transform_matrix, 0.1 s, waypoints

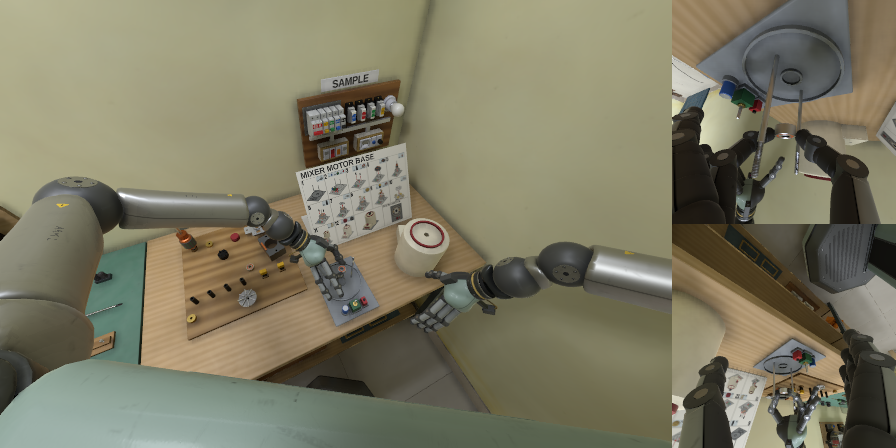R 400 -207 947, 11 46 -88, -97 25 1, 126, tips 0 -75 145, 23 74 147, 0 74 147, -23 74 146. L 476 36 923, -7 -70 -71, 100 -4 -6, 22, tips 0 22 145, 23 -91 138, 0 -18 146, -23 -91 138. Base. Head 7 51. Camera 130 8 1569, 62 7 -78, 11 -99 0
right matrix: -0.224 -0.968 0.114 0.400 -0.852 0.251 0.459 -0.207 -0.473 0.006 -0.881 0.947; gripper: 0.126; thumb: 0.000 -0.075 0.145; index: 0.023 0.074 0.147; middle: 0.000 0.074 0.147; ring: -0.023 0.074 0.146
left matrix: -0.010 0.997 -0.070 0.476 0.708 -0.043 -0.705 0.036 -0.706 -0.057 -0.706 0.923; gripper: 0.022; thumb: 0.000 0.022 0.145; index: 0.023 -0.091 0.138; middle: 0.000 -0.018 0.146; ring: -0.023 -0.091 0.138
base: 0.000 0.000 0.000
head: 0.115 0.890

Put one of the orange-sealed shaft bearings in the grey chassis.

right matrix: -0.221 -0.969 0.112 0.399 -0.851 0.248 0.463 -0.207 -0.476 0.007 -0.879 0.947; thumb: 0.000 -0.076 0.145; middle: 0.000 0.074 0.146
left matrix: 0.009 0.997 -0.082 0.475 0.713 -0.064 -0.698 0.037 -0.701 -0.053 -0.712 0.878; gripper: 0.008; thumb: 0.000 0.019 0.144; middle: 0.000 -0.014 0.145; ring: -0.023 -0.096 0.134
head: 0.111 0.890
